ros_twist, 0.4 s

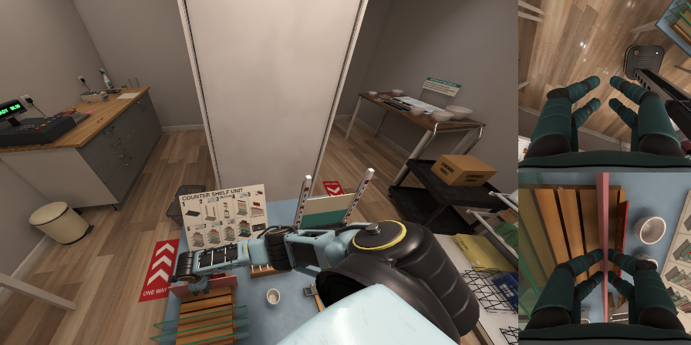R 444 -42 855, 10 -6 -99, 86 -51 12, 0, tips 19 -7 130, 19 7 131, -19 7 131, -19 -7 130. L 205 501 1225, 0 0 -100, 0 -100 0, 12, tips 19 15 131, 19 -14 131, -19 -14 131, -19 14 131. Base. Head -40 40. Camera 118 -52 1628, 59 -49 -64, -64 -77 0

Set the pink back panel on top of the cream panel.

right_twist: {linear: {x: -0.001, y: -0.002, z: 0.167}, angular: {x: 0.00, y: 0.00, z: 0.00}}
right_gripper: {position: 0.000}
right_thumb: {thumb_x: 0.000, thumb_y: 0.000, thumb_z: 0.000}
right_index: {index_x: 0.000, index_y: 0.000, index_z: 0.000}
right_middle: {middle_x: 0.000, middle_y: 0.000, middle_z: 0.000}
right_ring: {ring_x: 0.000, ring_y: 0.000, ring_z: 0.000}
left_twist: {linear: {x: 0.000, y: 0.000, z: 0.000}, angular: {x: 0.00, y: 0.00, z: 0.00}}
left_gripper: {position: 0.013}
left_thumb: {thumb_x: 0.000, thumb_y: 0.000, thumb_z: 0.000}
left_index: {index_x: 0.000, index_y: 0.000, index_z: 0.000}
left_middle: {middle_x: 0.000, middle_y: 0.000, middle_z: 0.000}
left_ring: {ring_x: 0.000, ring_y: 0.000, ring_z: 0.000}
cmd_vel: {linear: {x: 0.000, y: 0.000}, angular: {z: 0.000}}
head: {pan: 0.00, tilt: 0.00}
